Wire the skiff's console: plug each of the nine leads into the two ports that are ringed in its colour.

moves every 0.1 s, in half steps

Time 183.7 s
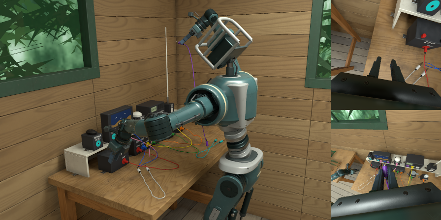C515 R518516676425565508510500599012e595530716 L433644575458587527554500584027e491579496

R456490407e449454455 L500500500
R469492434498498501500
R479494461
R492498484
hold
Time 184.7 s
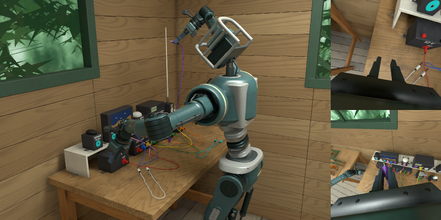C515 R511514660424565507509500600012e586523708 L433644575458587527554500584027e491579496

hold
hold
hold
hold
hold
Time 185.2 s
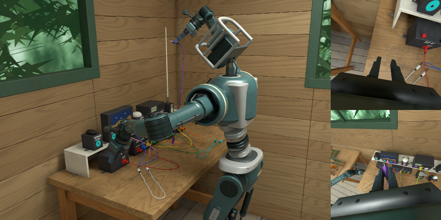C515 R511514661424565507509500600012e586523708 L433644575458587527554500584027e491579496

hold
hold
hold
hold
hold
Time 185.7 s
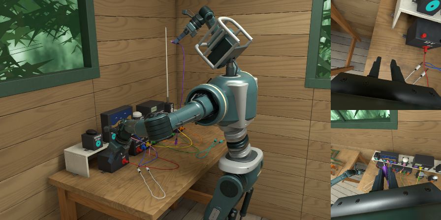C515 R511514661424565507509500600012e586523708 L433644575458587527554500584027e491579496

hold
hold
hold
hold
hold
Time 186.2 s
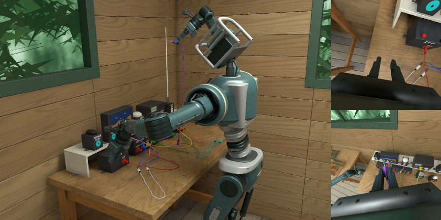C515 R511514661424565507509500600012e586523708 L433644575458587527554500584027e491579496

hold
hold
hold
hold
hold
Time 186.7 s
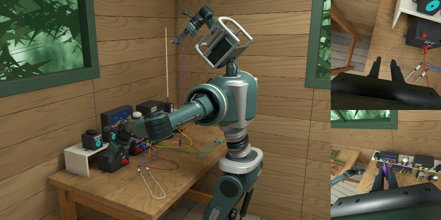C515 R511514661424565507509500600012e586523708 L433644575458587527554500584027e491579496

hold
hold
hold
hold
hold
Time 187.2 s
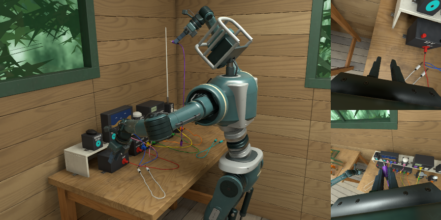C515 R511514661424565507509500600012e586523708 L433644575458587527554500584027e491579496

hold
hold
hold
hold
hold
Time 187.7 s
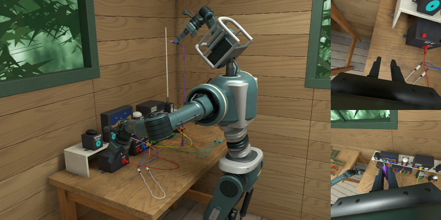C515 R511514661424565507509500600012e586523708 L433644575458587527554500584027e491579496

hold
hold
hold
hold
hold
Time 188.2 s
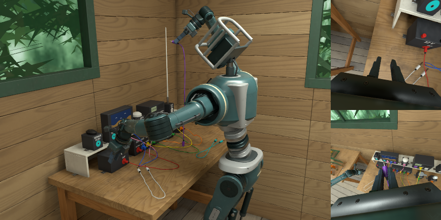C515 R511514661424565507509500600012e586523708 L433644575458587527554500584027e491579496

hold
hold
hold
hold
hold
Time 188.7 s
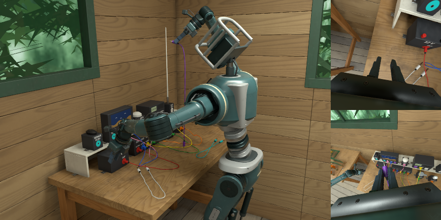C515 R511514661424565507509500600012e586523708 L433644575458587527554500584027e491579496

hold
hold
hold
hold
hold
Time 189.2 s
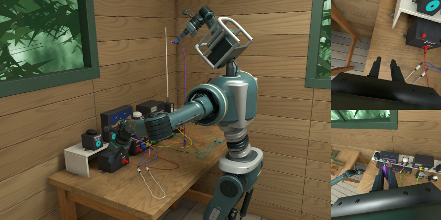C515 R511514661424565507509500600012e586523708 L433644575458587527554500584027e491579496

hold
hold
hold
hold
R500502500
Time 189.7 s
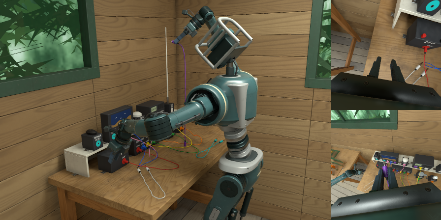C515 R511514661424565507509500600012e586523708 L433644575458587527554500584027e491579496

R498514504
R497534509501502497500
R492570520501506494500
R488602529500508493500
R483626540497508492500e512554544
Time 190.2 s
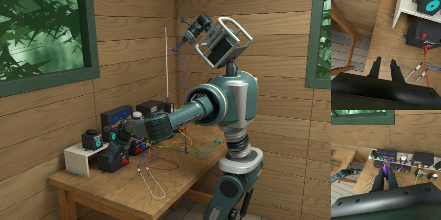C515 R509527664427567509512500599012e586529713 L433644575458587527554500584027e491579496

R480640549498506489500e516562547
R475644557498502489500e516572547
R474644562499500491500e518578546
R473640568499498491500e519580540
R473638568499498491500e520578535
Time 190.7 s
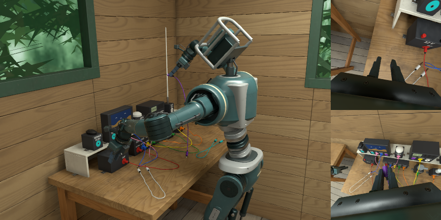C515 R503564679433573510514500599012e591547725 L433644575458587527554500584027e491579496

R477638570498502489500e520574527
R482638574498508489500e520566520
R489636581498518489500e520560516
R497634586498526489500e517550511
R502632587498530489500
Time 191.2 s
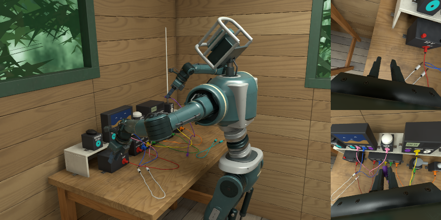C515 R499601700441580515525501597012e596564730 L433644575458587527554500584027e491579496

R502630587497532488500
R494628585497532488500
R482622581496530491500
R463604575497524492500e456532495
R446584564496518493500
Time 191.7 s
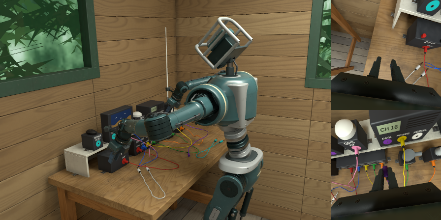C515 R495633721454585526549500587012e592576731 L433644575458587527554500584027e491579496

R439560552498510497500
R443542540499506498500
R457518526
R473504513
hold
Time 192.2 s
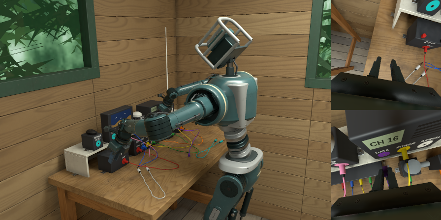C515 R484643731458587527554500584012e580580728 L433644575458587527554500584027e491579496

hold
hold
hold
R498500501
R498500504
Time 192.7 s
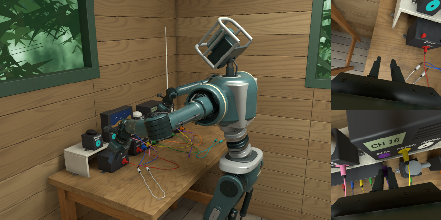C515 R483643731458586527554500584012e580580728 L433644575458587527554500584027e491579496

R498500508
R496498512
R490500514
R484500513
R482498512
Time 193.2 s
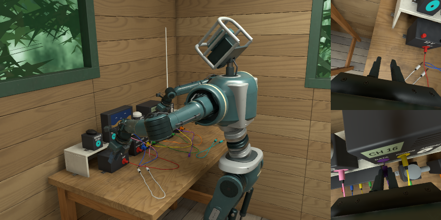C515 R481643734458586527554500584012e578581727 L433644575458587527554500584027e491579496

R480498513
R480498513
R477498515e481494493
R473496518
R474496519
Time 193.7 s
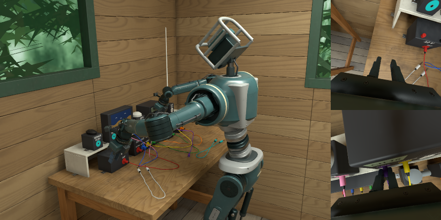C515 R478643736460588526554500584012e574580726 L433644574458586527554500584027e491579496

R479496516
hold
hold
R486498512
R492498505
R495500503
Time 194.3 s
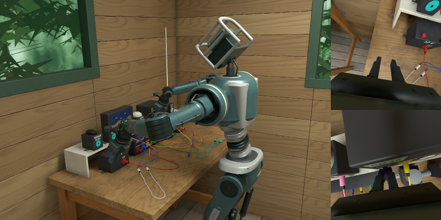C515 R477643736459588526553500585012e574580726 L433644575458586527554500584027e491579496

R498500501501500504515
hold
hold
hold
R502498499
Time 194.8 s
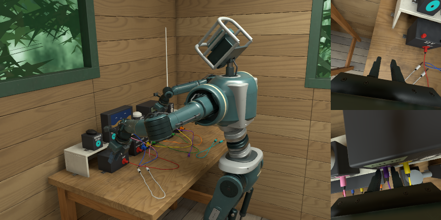C515 R477643736458587526553501585027e574580726 L432644575458587527554500584027e491579496

R507494496
R513488491
R527476482502494499500
R541466471500486500500
R554466458500472500500
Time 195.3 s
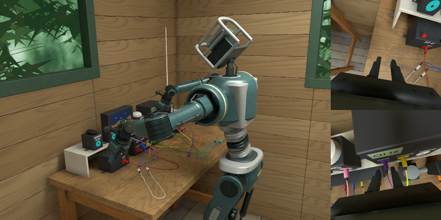C515 R482638732457587525550500587027e581578728 L432644575458587527554500584027e491579496

R560478446500456500500e573486517
R560496434500444500500e573494512
R556516425500436500500e565504508
R552534418500432500500e553514504
R548544416500430500500e537512502
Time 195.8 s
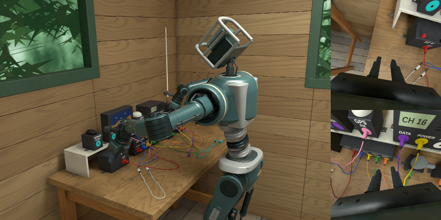C515 R497639715450586502502500600027e598578731 L433644575458587527554500584027e491578497

R548548413499430498500
R550548415500432500500
R551548414500432500500
R552548416500432500500
R551546417500432500500
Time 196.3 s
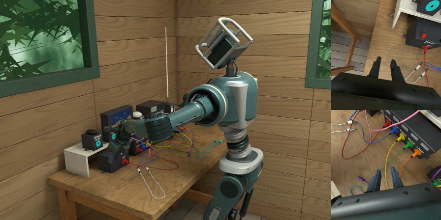C515 R511651693458587472444500583027e603583731 L433644575458587527554500584027e491579496

R553548417500430500500
R554548419500430500500e479518497
R554546419500432500500e472518497
R550542427500438500500e465522494
R543538438500446500500e468522495
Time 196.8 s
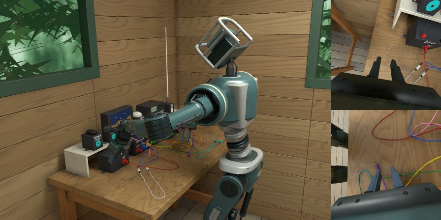C515 R524663672482586453407500536027e597588730 L433645575458587527554500584027e491579496

R532526458500462500500
R521516474500476500500
R508506487
R502502496
hold
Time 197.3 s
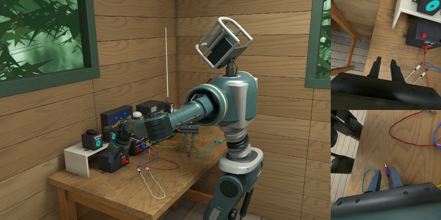C515 R529667665491586450401500517027e593591729 L433644575458587527554500584027e491579496

R501500502500500500500
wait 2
R498508501
R500518500502498499500
R500536500
R501546497
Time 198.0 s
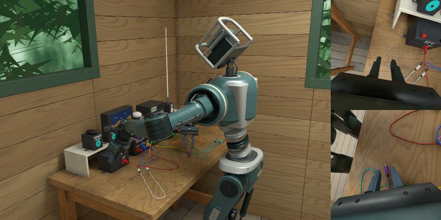C515 R529671665492587451401500516027e592592729 L433644575458587527554500584027e491579496

R502550499500498500500
R500546500
R498532501
R500520500500500500473
hold
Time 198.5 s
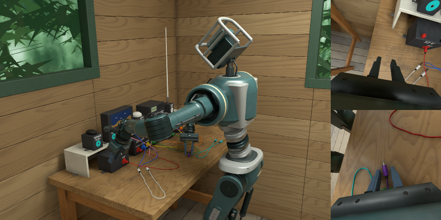C515 R529680665493587451401500515025e590597727 L433644575458587527554500584027e491579496

hold
hold
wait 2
R500504500
R500496500
R500484500500502500500
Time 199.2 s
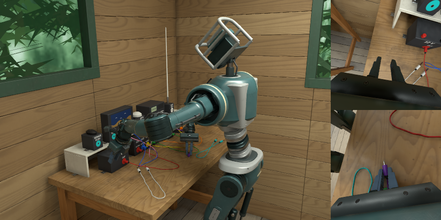C515 R529680665493587451401500515012e590597727 L433644575458587527554500584027e491579496

R500456500500506500500e511470510
R497428499500512500500
R493406500500524500500
R486396500500536500500
R464402500500548500500
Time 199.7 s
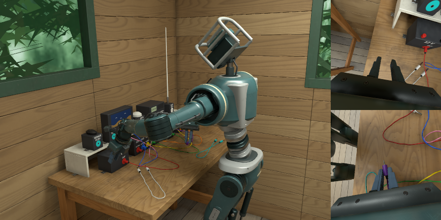C515 R527659666482587454407500536012e596588730 L433644575458587527554500584027e491579496

R441418498500556500500
R415440498500562500500
R399456499498566501500e436482494
R392466499498568501500e423490488
R390466500498570501500e416496481
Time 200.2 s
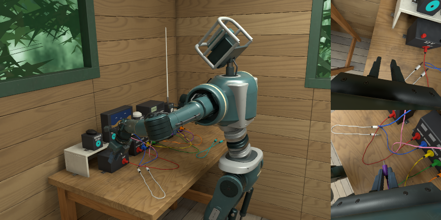C515 R503645665460587471440500580012e585583729 L433644575458587527554500584027e491578497

R390468500498570501500e408496472
R388468501500570500500e402496464
R391468502500570500500e401496455
R395470504498570501500e403492446
R398480512498570501500
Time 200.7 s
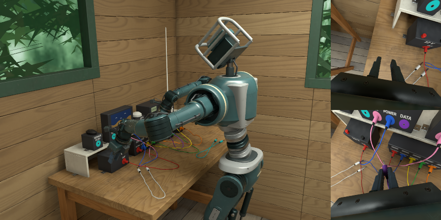C515 R475637666450587499499500600012e560581719 L433645575458587527554500584027e491579496

R403494520500570500500
R411510532500566500500
R420524543500560500500
R434532545500548500500
R447528539500536500500
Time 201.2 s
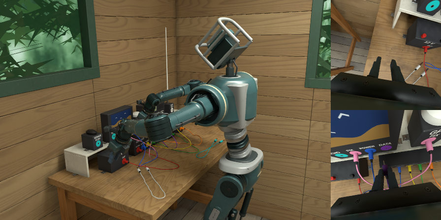C515 R454641675456587524549500587012e542584703 L433644575458587527554500584027e491579496

R465520527500520500500
R480510518
hold
R498502504
hold
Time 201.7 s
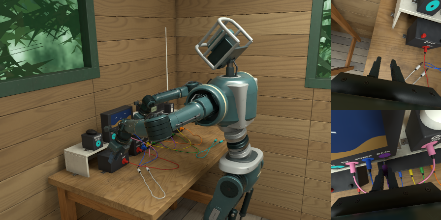C515 R450643678458587527554500584012e539586699 L433644575458587527554500584027e491579496

hold
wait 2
R501500504
R499502510
R496502512e501494502
R492500510
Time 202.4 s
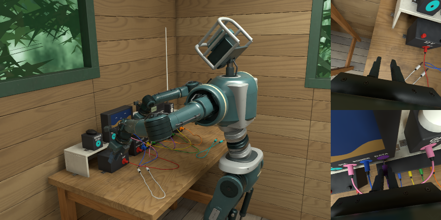C515 R449643680458587527554500584012e539586699 L433644575458587527554500584027e491579496

R488498510
R483500511
R480500513
R479500516
R479500519
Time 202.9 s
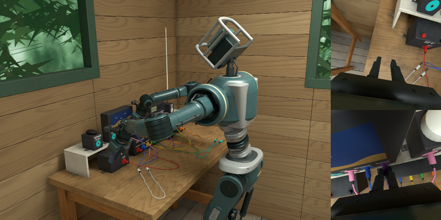C515 R446643682459587526553500585012e538586697 L433644575458586527554500584027e491579496

R477500520
R479500519
hold
hold
R489500512
R493500507
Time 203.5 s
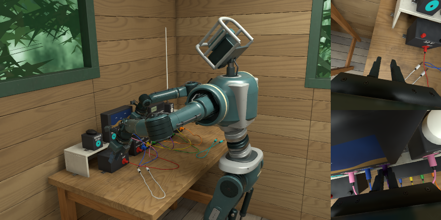C515 R445643682459588526553500585012e537586696 L433644574458586527554500584027e491579496

R496500505
R498500504502500503514
hold
hold
hold
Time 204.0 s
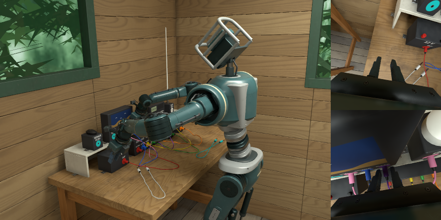C515 R445643683458587526553500585026e537586696 L432644575458587527554500584027e491579496

R502500499 L501502502
R507494496 L507506510500504500500
R513488491 L514512525500510500500
R528474481 L528524546500518500500
R545466473e519478528 L539536567500526500500
